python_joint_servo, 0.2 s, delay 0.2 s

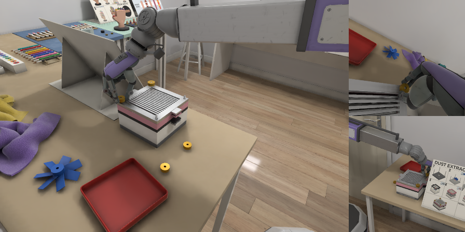R joints -1 81 239 34 -63 -68, 808 114 877, 0 0 -100, 54 84 0, 16, tips 17 31 122, 24 62 123, 6 63 123, -8 28 64, -17 31 56. Torso joints 695. Base. Camera 391 517 1216, 40 -71 -58, -85 -52 5
arm.servo_j([-0.015, 1.409, 0.239, 0.601, -1.097, -1.184])
arm.gripper.move(0.016)
arm.move_thumb(0.017, 0.031, 0.122)
arm.move_index(0.024, 0.062, 0.123)
arm.move_middle(0.006, 0.063, 0.123)
arm.move_ring(-0.008, 0.028, 0.064)
arm.move_little(-0.017, 0.031, 0.056)
torso.move(0.695)
base.move(0.000, 0.000, 0.000)

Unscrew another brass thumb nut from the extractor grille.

arm.servo_j([-0.055, 1.403, 0.205, 0.418, -0.877, -0.731])
arm.gripper.move(0.019)
arm.move_thumb(0.016, 0.029, 0.122)
arm.move_index(0.024, 0.063, 0.123)
arm.move_middle(0.006, 0.064, 0.123)
arm.move_ring(-0.008, 0.028, 0.063)
arm.move_little(-0.017, 0.031, 0.057)
